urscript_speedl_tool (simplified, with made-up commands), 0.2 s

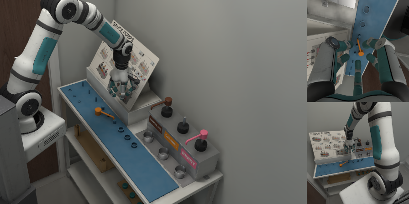R -52 1116 1389, 0 100 -1, -100 0 10, 45, tips 0 -30 146, 29 -9 147, 18 25 147, -18 24 147, -29 -9 147. Base. Camera 1330, 6 64 77, 100 -9 0

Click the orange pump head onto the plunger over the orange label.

speedl(in_tool([-0.101, 0.192, 0.103, -0.03, 0.01, -0.29]), a=5)
rq_move(182)
set_thumb([0.000, 0.000, 0.000])
set_index([0.000, 0.000, 0.000])
set_middle([0.000, 0.000, 0.000])
set_ring([0.000, 0.000, 0.000])
set_little([0.000, 0.000, 0.000])
set_base([0.000, 0.000, 0.00])
